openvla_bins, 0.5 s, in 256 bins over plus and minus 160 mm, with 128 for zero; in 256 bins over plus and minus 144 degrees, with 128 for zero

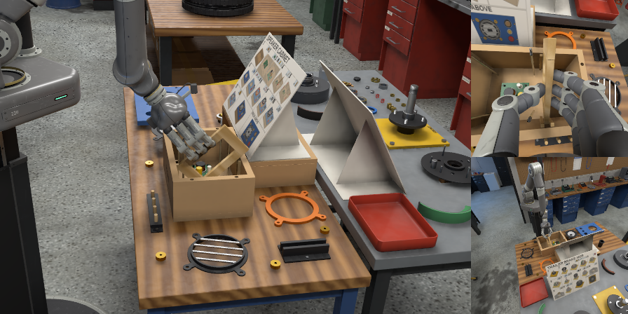R -96 -31 1595, 61 70 36, 11 38 -92, 6, tips 0 -18 175, 30 12 178, 0 11 178, -30 11 178. Base. Camera 1694, 5 -88 -47

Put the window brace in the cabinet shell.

129 114 120 126 123 137 0 128 128 128 128 128 128 128 128 128 128 128 128 128 128 128
